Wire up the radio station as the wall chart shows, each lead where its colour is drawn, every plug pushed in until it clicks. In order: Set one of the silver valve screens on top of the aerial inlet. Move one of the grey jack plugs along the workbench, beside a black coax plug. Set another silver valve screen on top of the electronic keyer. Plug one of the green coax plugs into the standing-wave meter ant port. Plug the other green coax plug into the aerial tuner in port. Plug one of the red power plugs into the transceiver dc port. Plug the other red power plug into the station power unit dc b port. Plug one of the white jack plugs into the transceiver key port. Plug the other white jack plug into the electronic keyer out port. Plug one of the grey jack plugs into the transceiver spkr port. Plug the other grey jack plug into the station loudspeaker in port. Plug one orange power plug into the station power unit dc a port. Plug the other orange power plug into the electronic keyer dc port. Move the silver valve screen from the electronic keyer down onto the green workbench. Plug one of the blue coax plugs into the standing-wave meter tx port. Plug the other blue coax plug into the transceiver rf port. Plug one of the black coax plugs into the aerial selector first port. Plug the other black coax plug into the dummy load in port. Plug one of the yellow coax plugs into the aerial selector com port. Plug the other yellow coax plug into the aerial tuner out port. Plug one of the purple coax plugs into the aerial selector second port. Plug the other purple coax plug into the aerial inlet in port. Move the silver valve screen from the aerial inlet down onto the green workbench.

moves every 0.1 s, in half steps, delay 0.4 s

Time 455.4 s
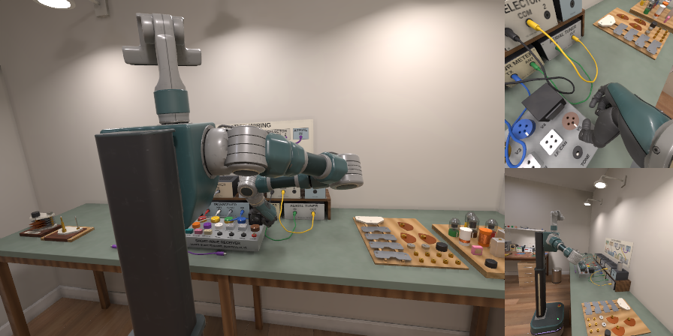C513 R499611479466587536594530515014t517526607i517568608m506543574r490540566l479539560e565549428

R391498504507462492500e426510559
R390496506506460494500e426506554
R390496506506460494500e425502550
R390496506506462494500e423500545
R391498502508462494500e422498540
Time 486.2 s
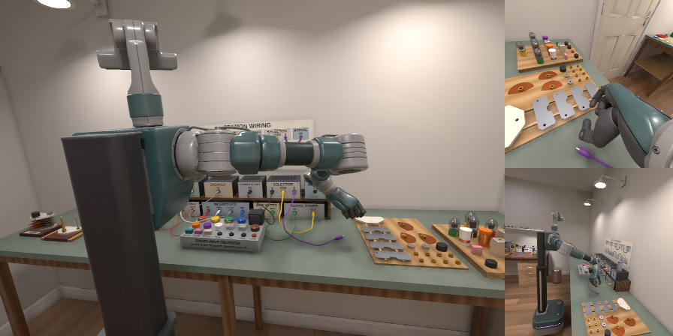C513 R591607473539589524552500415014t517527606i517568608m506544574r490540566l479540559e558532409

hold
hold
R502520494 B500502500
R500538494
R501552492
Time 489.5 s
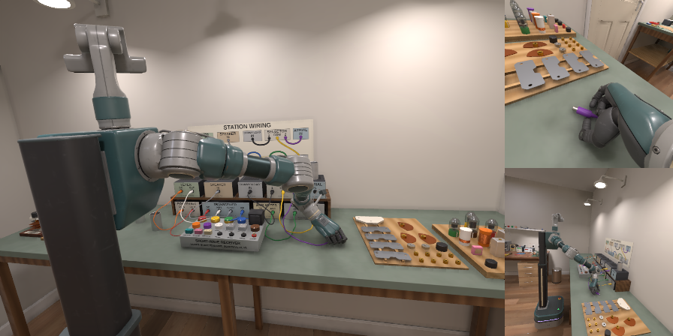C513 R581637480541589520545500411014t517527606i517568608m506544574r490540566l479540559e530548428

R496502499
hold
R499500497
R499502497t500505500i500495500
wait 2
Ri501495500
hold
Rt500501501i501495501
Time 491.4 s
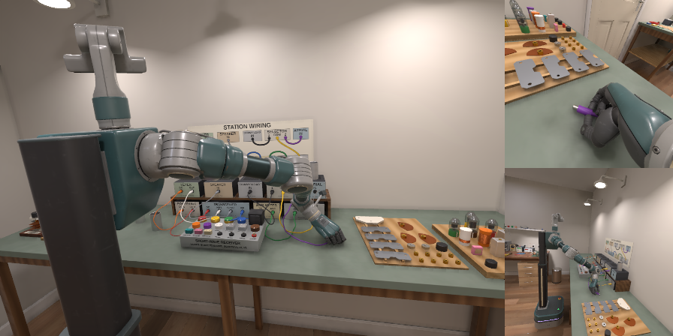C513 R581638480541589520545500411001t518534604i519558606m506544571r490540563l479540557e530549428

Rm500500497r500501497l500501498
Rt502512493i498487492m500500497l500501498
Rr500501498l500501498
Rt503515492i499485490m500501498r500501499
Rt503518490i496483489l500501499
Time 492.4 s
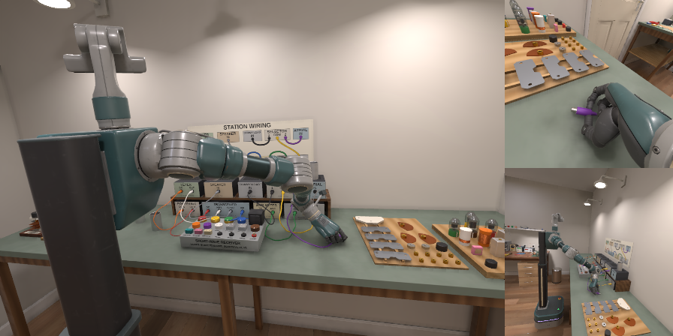C513 R581638480541589520545500411001t517535606i521558607m506545563r490541557l478541551e530549428

Rt504523486i505478485
Rt504525483i505476482
R498498499
R496482499
R494462500502498501500
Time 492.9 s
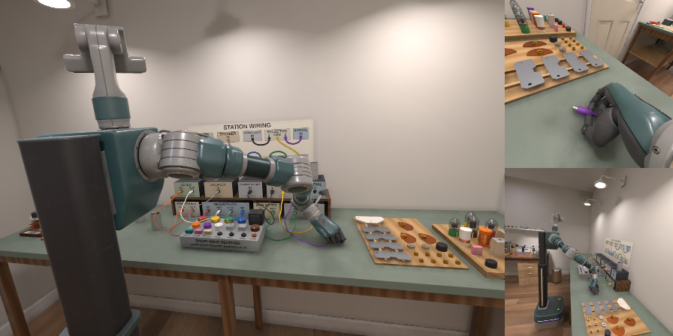C513 R581638480541589520545500411001t517535605i519558608m506545562r490543556l478542551e530549428

R486438504506488502500t503521487i504479486
R476424507509476505500t503517491i504483490m500501498r499501498l500501499
R466420511510468508500t502513493i502486492
R462426516509468510500t502515492i503484491m500500499r500500499
R464440519507472509500t503517491i504483489m500500501r500500501l501499500
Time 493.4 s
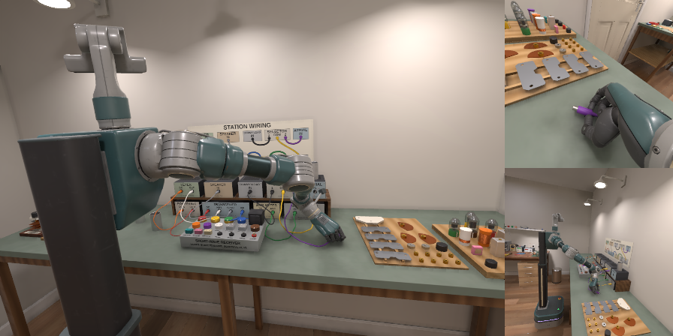C513 R580635480540589521545500411001t517535605i519558607m506545562r490543556l478542551e531547426

R469456517506478506500t503514492i501485491
R478474509503486503500t503512494i502487493m500500501
R489488502l500500501
hold
Ri503487492r500499500
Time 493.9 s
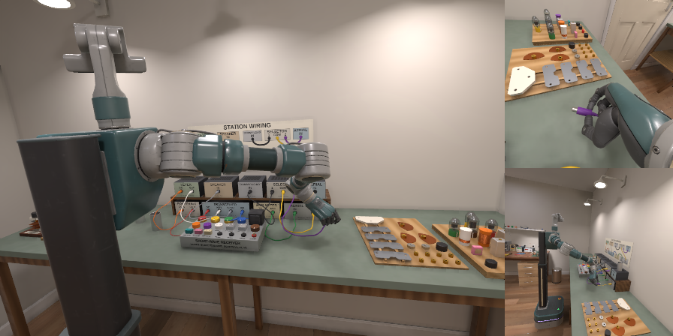C513 R573617484528589536565510425002t516535606i519558608m506545561r490544555l478543550e538536412

hold
hold
hold
R496498499
hold
hold
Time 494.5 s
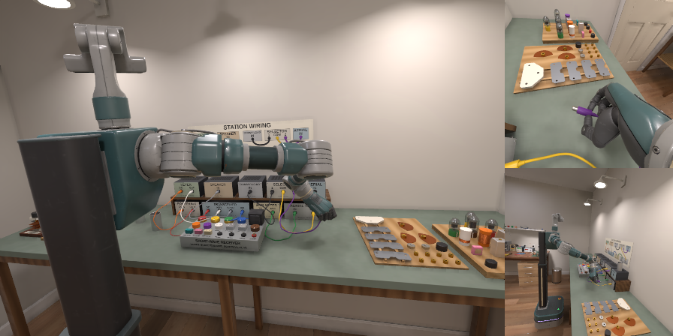C513 R570613486524589539569512429002t517534606i518558608m506546562r490543556l478542551e539535410

hold
B500499500
B500495500
B501487500
B502478500
B503470500
B503463500
B503458500
R496498499 B504455500
B504454500
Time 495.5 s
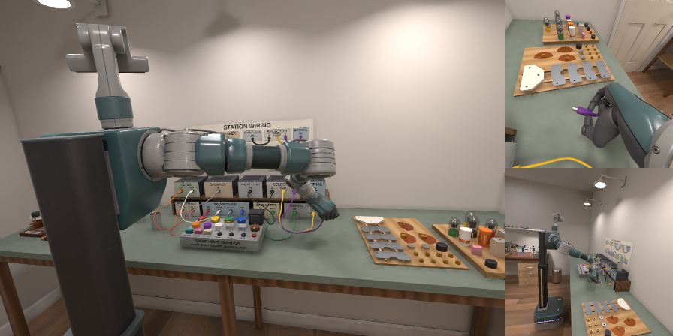C513 R574613485524589539569512429002t517534606i518558608m506546562r490543556l478542551e543535409

B504453500
B504455500
B504458500
B503463500
B502469500
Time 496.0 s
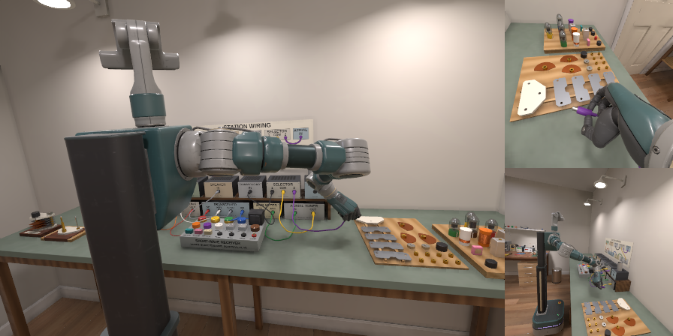C513 R598614483524589539569512429002t517534606i518558608m506546562r490543556l478542551e569535407

B502476500
B501484500
B501492500
hold
hold
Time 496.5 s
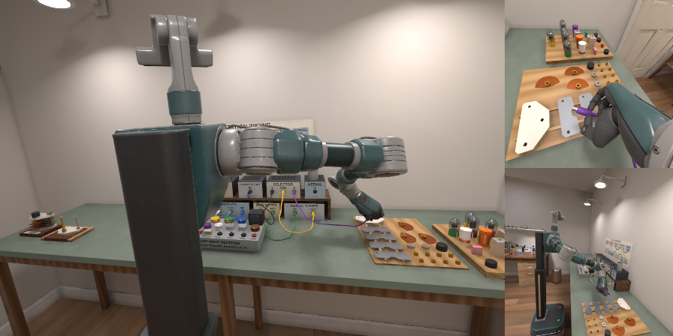C513 R617614481524589539569512429002t517534606i518558608m506546562r490543556l478542551e587535405

hold
hold
hold
hold
hold
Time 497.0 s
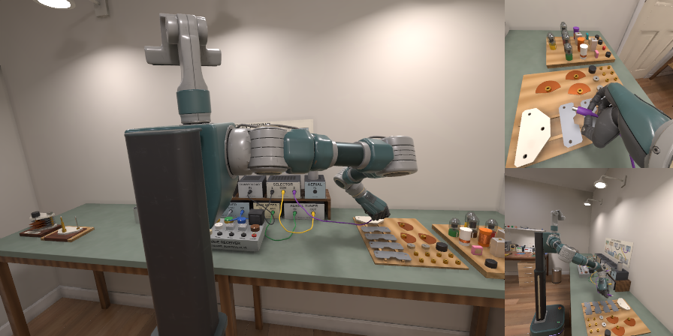C513 R620613481524589539569512429002t517534606i518558608m506546562r490543556l478542551e589535405

hold
R483486507502496501500
R467476516503490503500
R447466524504484506500
R433462527504480508500
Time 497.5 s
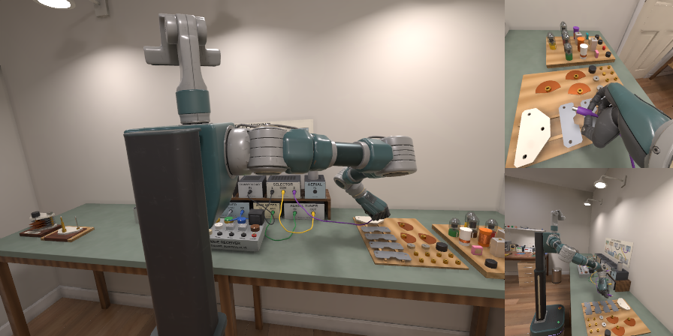C513 R620614480524589539569512429002t517534606i518558608m506546562r490543556l478542551e589535405

R421460531504478508500
R411462534504476508500
R405468534506476508500
R403472534505476510500e498490518
R404478536503476510500e495492526
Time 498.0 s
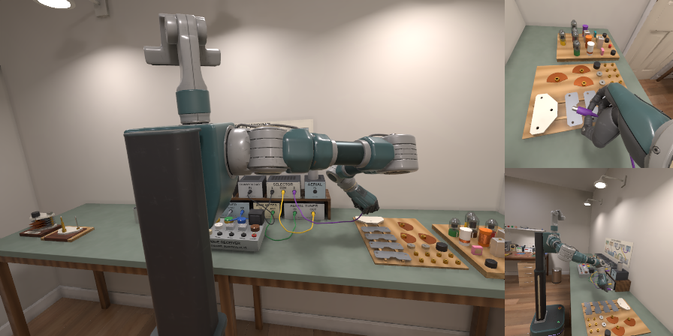C513 R609607486515589543576517438002t517534606i518558608m506546562r490543556l478542551e590533404

R406482539503474510500
R408490544503474510500
R414498550503476510500
R434504560503478510500
R455510561501480509500
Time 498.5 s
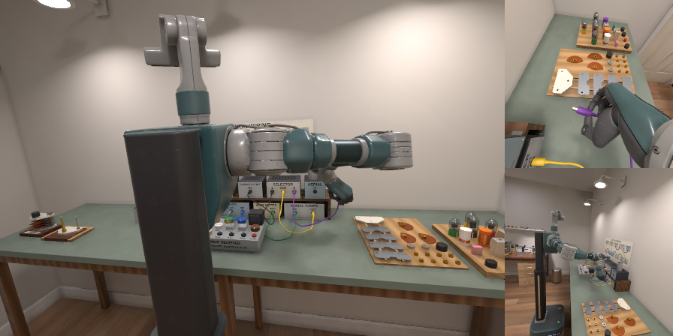C513 R585599495499588548586525456002t517534606i518558608m506546562r490543556l478542551e589532407

R479512552500486506500t502514493i503486491
R492510540501492503500t502512494i503487492
R499506521502496501500
hold
hold
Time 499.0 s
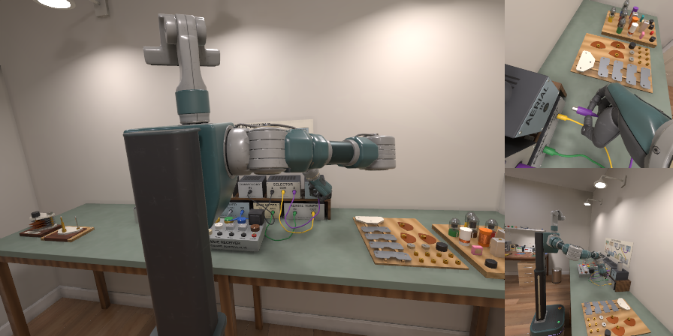C513 R567600510482586547591533474002t517534606i518558608m506546562r490543556l478542551e585534418

hold
R498498499
R497498501
R497496514493504502500e489494526
R496494528489508502500e480492544
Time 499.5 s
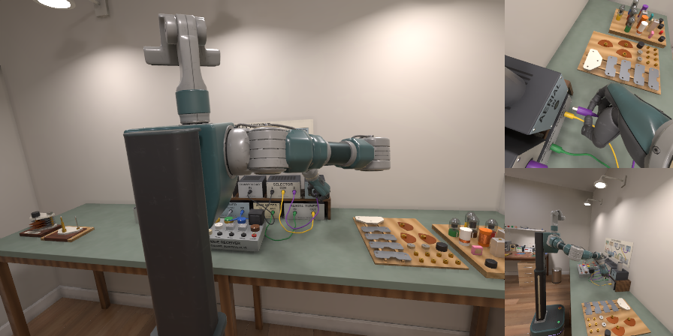C513 R567602514480586547591534476002t517534606i518558608m506546562r490543556l478542551e584535422

R496494535489508502500
R497496527491506501500
R500494517
R500496511
R500498506
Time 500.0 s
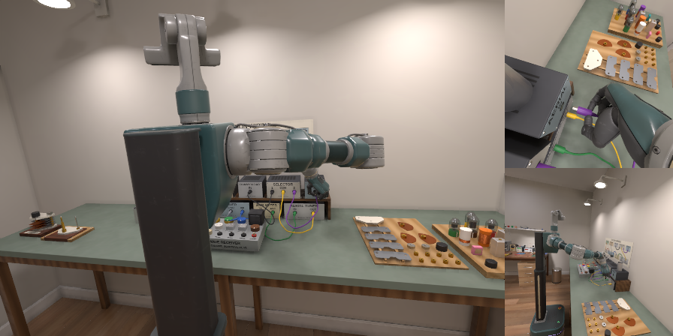C513 R567602517481588544590534472002t517534606i518558608m506546562r490543556l478542551e582534426

R497498508
R497498508
R497498509
Rt502514493i503486491
Rt503516491i504483489
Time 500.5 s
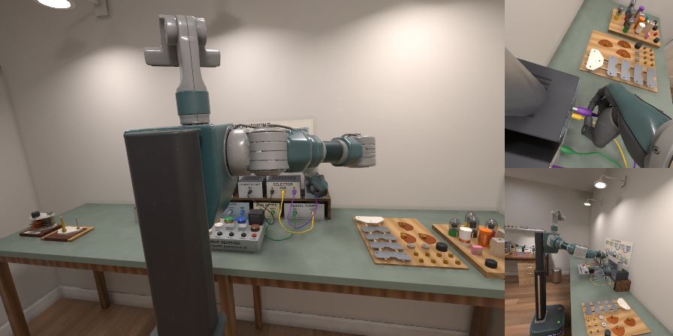C513 R568601522481589541589533469002t517534606i518558608m506546562r490543556l478542551e579535432

Rt503519489i504481487
Rt504521487i505479485
R497496503500498500500t505525484i506476481
R497496503500490500500t505527482i506474479
R497496503500482500500
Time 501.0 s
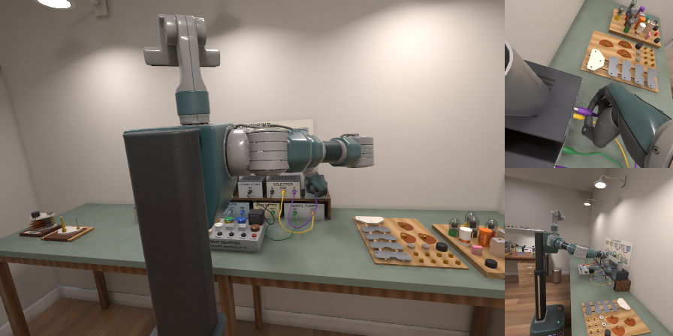C513 R568601523481589541589533469002t516534606i518558608m506546562r490543556l478542551e578535433

R498498506500484500500
R495496509
R492496512
R491494514
R492496516
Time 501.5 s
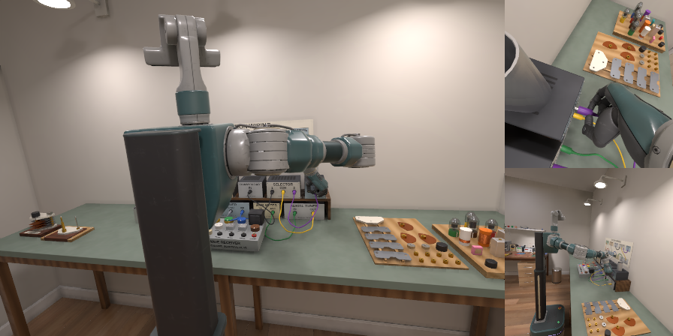C513 R568601523478589539591533476001t516536605i518558608m506546562r490543556l478542551e579535432

R493494519
R493494521
R493494521
hold
hold
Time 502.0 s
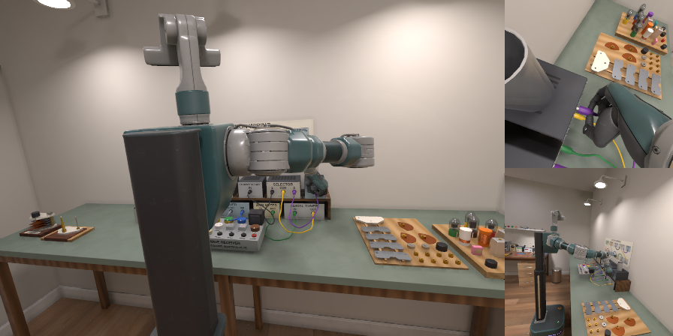C513 R568601524478589539591533476001t515536605i518559608m506546562r490543556l478542551e578535433

R491494518
hold
R491496518
R489498519
R486500521
hold
R488494515
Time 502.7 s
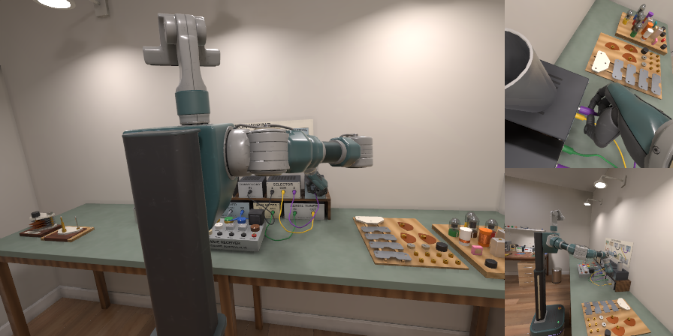C513 R568601524478589539591533476000t513537604i518560608m506546562r490543556l478542551e577535434

R488494515
hold
hold
hold
hold
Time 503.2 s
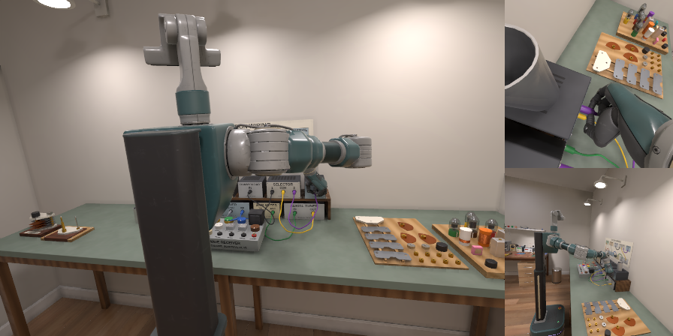C513 R567602525478589539591533476000t514538604i518561607m506546562r490543556l478542551e577536435

R493498508t506519488i506476485
R497500501t502508496i502489496
R498500499t499500500i500499500
Rt500499500i500501500
Rt500499500i500501500
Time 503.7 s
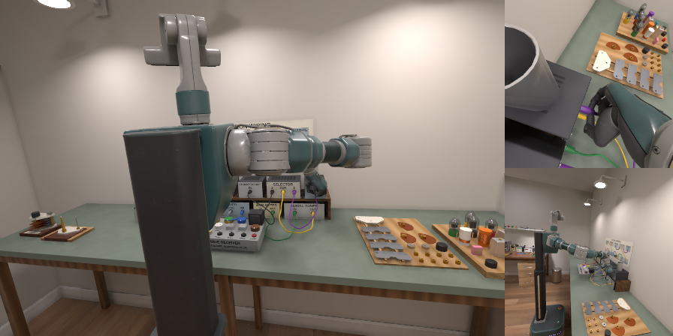C513 R567602525478589539591533476000t514538604i518561607m506546562r490543556l478542551e577536435

Rt500498500i500501499
Rt500494501i500503499m500500501r500500501l500500501
Rt502492501i500504499m500499505r500498504l501498503
Ri499504499m500499506r500499503l501498505
Rt503496501i500501500m500500506r500498506l501499503
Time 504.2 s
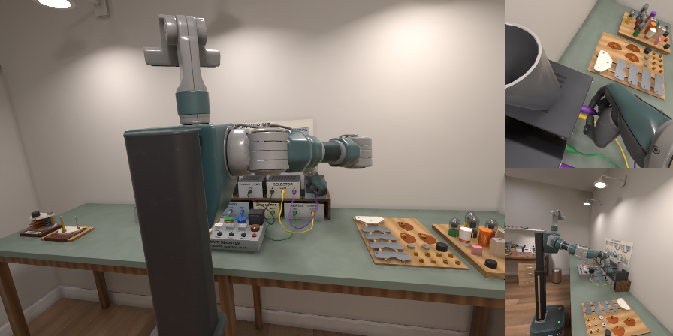C513 R567602526477589539591533477004t514536604i518564608m506546562r490543556l478542551e577536434

R499498497m500500506r500500504l501498503
R501498496m500499505r500500504l501498503
Rm500499504r500500502
Rr500500502l500500502
Rr500500502
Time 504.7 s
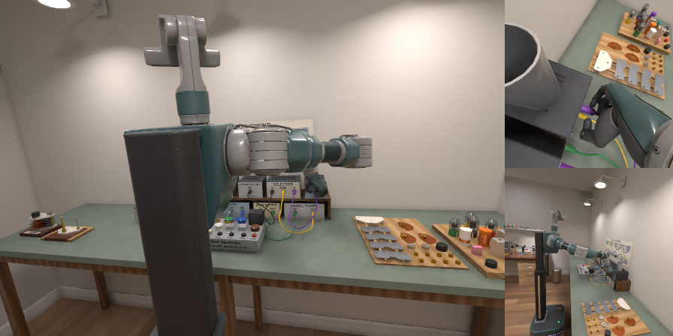C513 R567602526477589539591533477013t517528606i517567607m506545570r490541562l478540555e577535434

Rm500500501r500500502
R499482496498498499500t499494500i499506500r500499501l500501501
R504454489493492495500t498488501i498511500
R507424487485484488500t497484508i498515508e502458505
R505406493475474481500t498485514i498515515
R501398509468468476500t499490512
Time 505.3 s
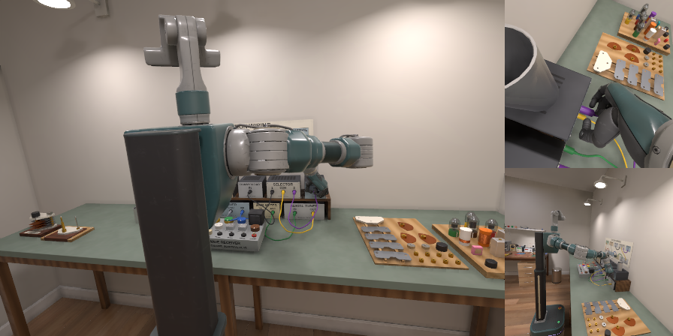C513 R568602525477589539591533477013t517527606i518567607m506544574r490541566l479539559e578535433

R501400528467468473500i500505506
R501406545469472472500t499499502
R502412556473476474500t500500501
R502420560481482481500t501499501
R502428560491490488500t501498500e433464559
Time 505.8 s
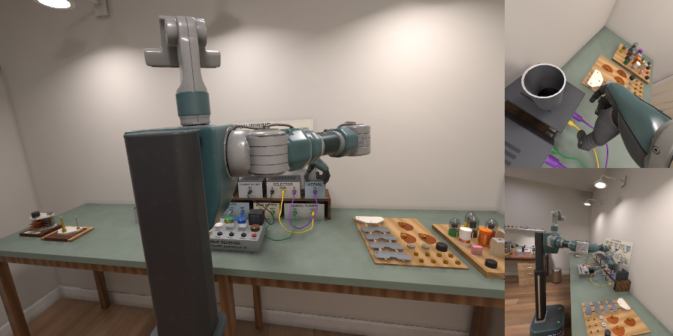C513 R570579525487598515599514494044t514507620i515588622m506544574r490540566l478539559e574524439

R503442552e438470548
R502454541
R500474525
R499486510
Rt499500500
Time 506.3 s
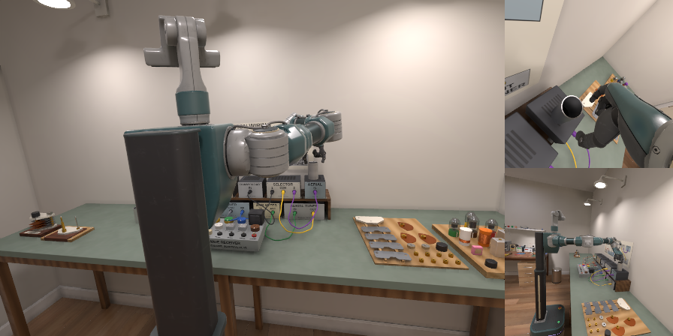C513 R572561539500600500600501506045t515506621i515589622m506544574r490540566l478539559e561515453

hold
hold
R497498497t501500500
hold
R494498500
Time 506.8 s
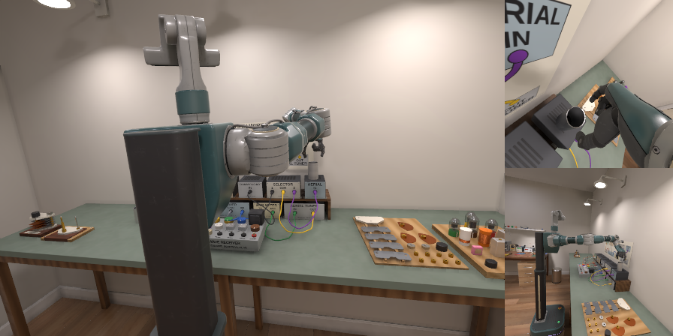C513 R572557544500600500600500506046t514505621i515589622m506544574r490540566l478539559e554512458

Rt499500500
hold
hold
R497520497
R497542497
R498558499
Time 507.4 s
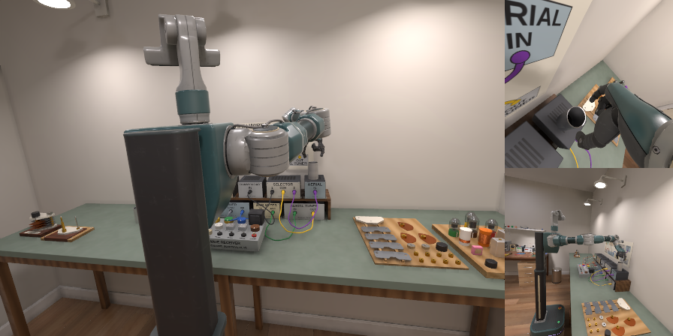C513 R572557544500600500600500506046t515505621i515589622m506544574r490540566l478539559e553512458

R498556499
R497544497
R497530497
R497516497
hold
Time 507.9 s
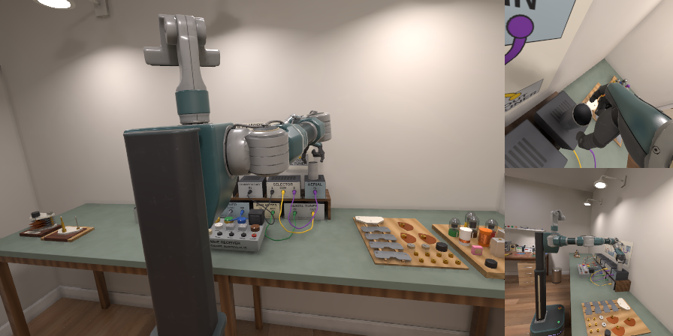C513 R572565544500600500600500506045t514506621i515589622m506544574r490540566l478539559e554516458

R497500497498500499500
hold
hold
R497500497t501501498i500497496
Rt501505492i500495493
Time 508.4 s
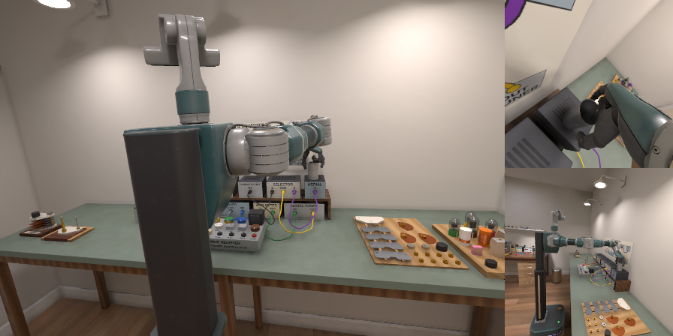C513 R572571544500600500600500506045t514506621i515589622m506544574r490540566l478539559e554520458

Rt501506491i500495492
Rt500505492i500496493
Rt501505493i501496493
Rt501505494i501496494
Rt501504496i501496496
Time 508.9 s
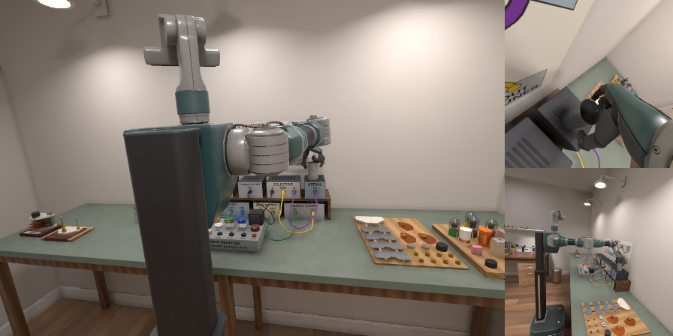C513 R572571544500600499600500506040t515509616i515584617m506544574r490540566l478539559e554520459

Rt500500499i501496499
Rt500501500i500499500
Rt500504500i500497500m500500499r500500499l501500499
Rt500507499i500495499m500500497r500500497l501500497
Rt500507499
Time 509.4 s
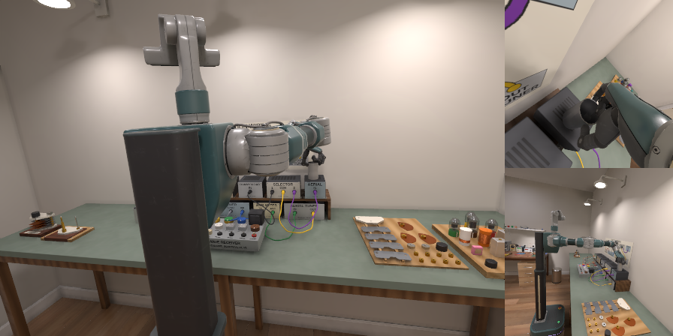C513 R572571544500600499600500506030t516516607i516578608m506544574r490540566l478539559e554520459

Rt500507498i501494498m500500497r500500497l501500497
Rt500508498i501492498m500500497r500500497l500500498
Rm500500497l500500498
Rm500500497r500500497l500500498
hold
R496496494t501507498m500500497r500501497l500501498
R491486482502500501500
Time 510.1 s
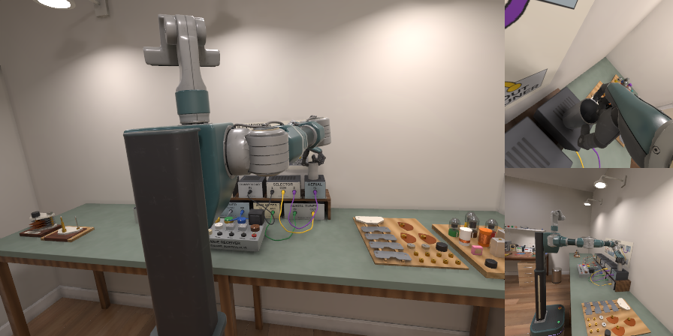C513 R572571544500600499600500506028t516517607i516577608m506544569r490540561l479539555e554520459

R487478464m500500497l500501498
R481478440r500501499e554486455
R474488419e562490445
R469496402t499507498m500501499r499501499l500501499e564494438
R465500394e562502433
R465500390e555500435
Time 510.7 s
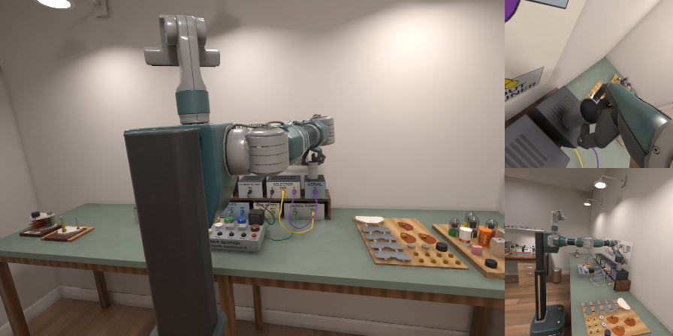C513 R571569541500600500600500506028t517518607i516577608m506544565r490541558l478541552e558519455

R463500389r500502499e548502436
R463500389e541492438
R463498389e534474440
R461498389e526458444
R458500390e521452446
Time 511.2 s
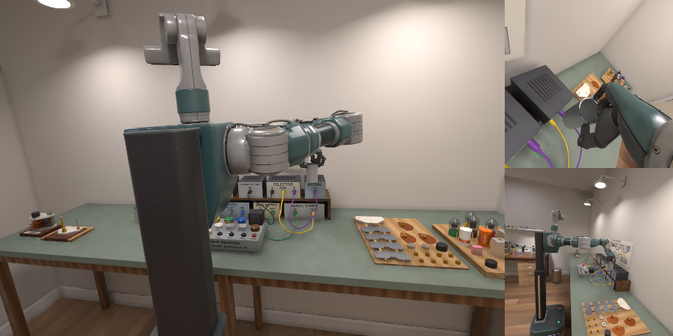C513 R564568517500600501600500506028t516518607i516577608m506545563r490542556l478542551e574517439

R455502393e515452452
R453510399e511468462
R459534413e508496477
R466564433e506522494
R481592464e503534510
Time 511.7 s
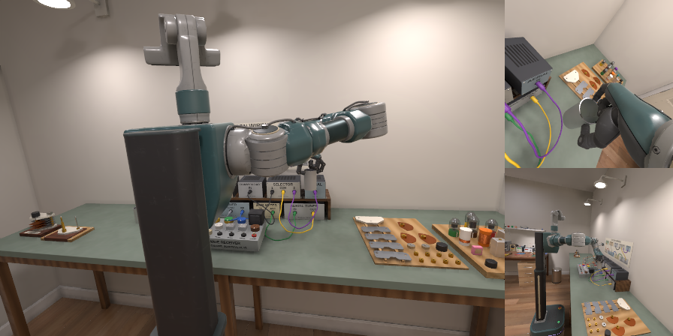C513 R555568489500600501600500506028t516518607i516577608m506545563r490543556l478542551e583510424

R492608487
R496614499500500500500
R496612499
R498606499
R498598499
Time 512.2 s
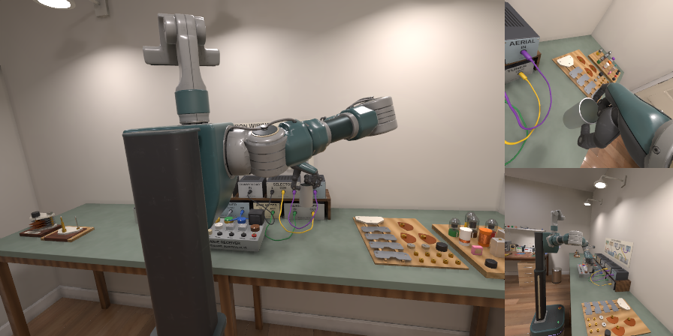C513 R547579470500600500600500506028t516518607i516577608m506545563r490543556l478542551e584510420

R498584499
R496568499e495548507
R499550497e498540499
R499534497
R498516499
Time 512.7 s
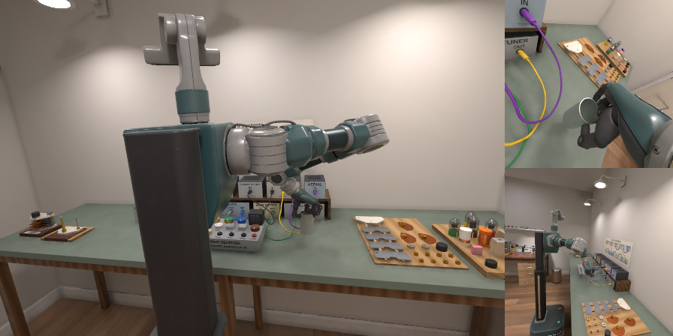C513 R547608470500600500600500506028t516518607i516577608m506545563r490543556l478542551e582523428

hold
hold
hold
hold
R498498506
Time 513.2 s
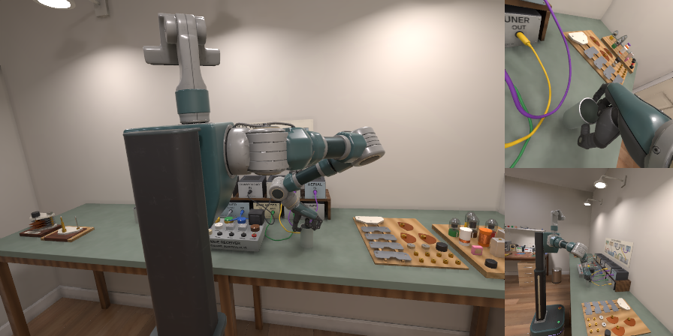C513 R547620470500600500600500506028t516518607i516577608m506545563r490543556l478542551e581531429

R497498514500498500500
R495498521
R494498523
R496500524
R496500522501500498500
R496498522
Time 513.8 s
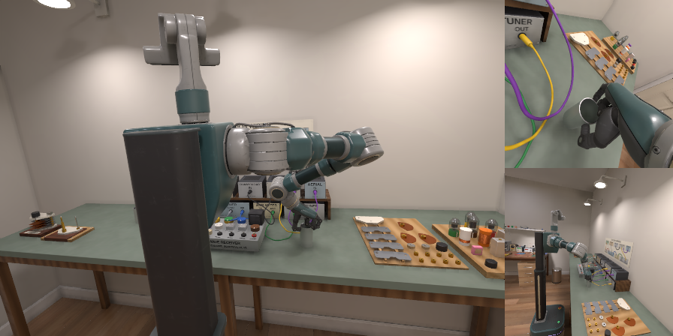C513 R547620472500600500600500506028t516518607i516577608m506545563r490543556l478542551e580531430

R497498520
R498502512
R497506503
hold
R499502497
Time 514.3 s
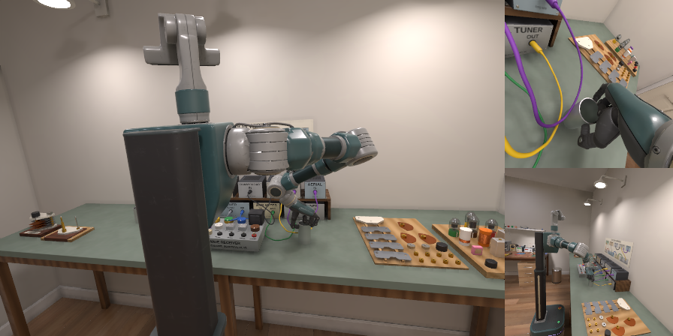C513 R546620478500600500600500507028t516518607i516577608m506545563r490543556l478542551e578531434

hold
hold
R498498499
hold
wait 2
Rt499506499i501493498
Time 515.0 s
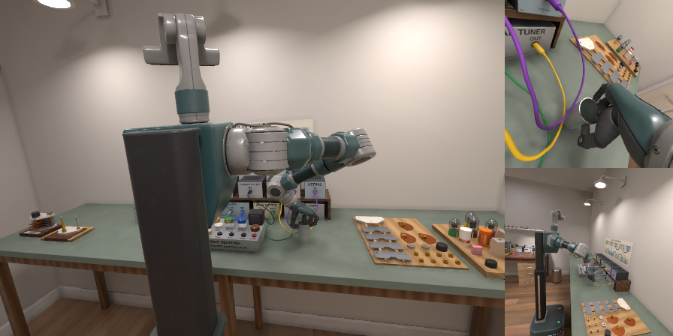C513 R546621479500600500600500507028t516518607i516577608m506545563r490543556l478542551e577532434

Rt500503499i501497499
Rt501500500i500500501
Rt501499500i500501500
Rt500498501i500501501
Rt499497502i499502502
Rt499496504i499504505
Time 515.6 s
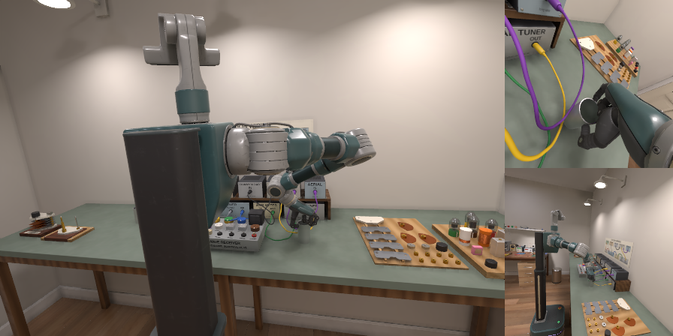C513 R546621479500600500600500507029t516518607i516578608m506545563r490543556l478542551e577532435

Rt498491511i499509513m500499505r500498504l500499504
Rt499492512m500498507r500499503l500499503
Rm500498508r500498507l501498506
Rt500499503m500500506r500499504l500499503
Rm500500502r500500504l500500503
Rt500499500m500501503r500500502l500500502
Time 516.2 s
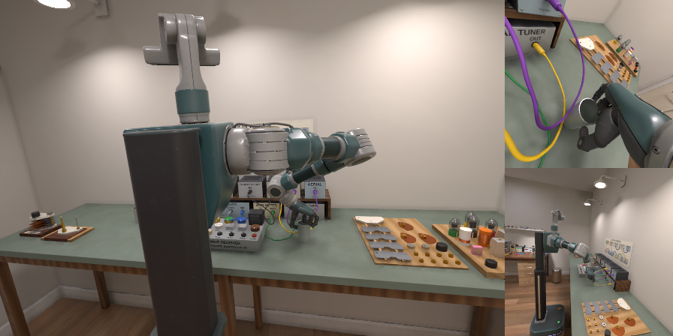C513 R546621479500600500600500507038t516511613i515584616m506545564r490543557l478541551e577532435

Rm500501503r500500502
hold
Rm500501503r500500502l501500501
Rt499500500r500499501
Rr500499501
